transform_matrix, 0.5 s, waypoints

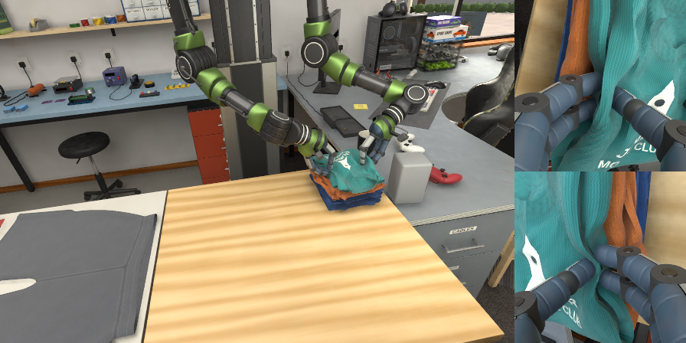R 369 183 101, -3 42 -91, 6 -90 -42, 0, tips 0 -12 146, 12 4 147, -12 5 147. L 359 328 101, 13 -40 -91, 28 -86 42, 3, tips 0 14 146, 12 -5 148, -12 -7 147. Base. Camera 1134 -121 632, -83 9 -55, 15 99 -7
right matrix: 0.998 0.058 -0.026 0.369 0.063 -0.904 0.423 0.183 0.001 -0.423 -0.906 0.101; gripper: 0.000; thumb: 0.000 -0.012 0.146; index: 0.012 0.004 0.147; middle: -0.012 0.005 0.147
left matrix: 0.953 0.276 0.128 0.359 0.304 -0.863 -0.404 0.328 -0.001 0.424 -0.906 0.101; gripper: 0.003; thumb: 0.000 0.014 0.146; index: 0.012 -0.005 0.148; middle: -0.012 -0.007 0.147
base: 0.000 0.000 0.000

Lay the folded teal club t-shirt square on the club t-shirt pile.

right matrix: 0.998 0.055 -0.031 0.369 0.063 -0.892 0.448 0.178 -0.003 -0.449 -0.894 0.103; gripper: 0.041; thumb: 0.000 -0.030 0.145; index: 0.012 0.029 0.147; middle: -0.012 0.028 0.146
left matrix: 0.952 0.273 0.135 0.358 0.305 -0.852 -0.426 0.332 -0.002 0.447 -0.895 0.103; gripper: 0.041; thumb: 0.000 0.029 0.145; index: 0.012 -0.030 0.146; middle: -0.012 -0.029 0.146
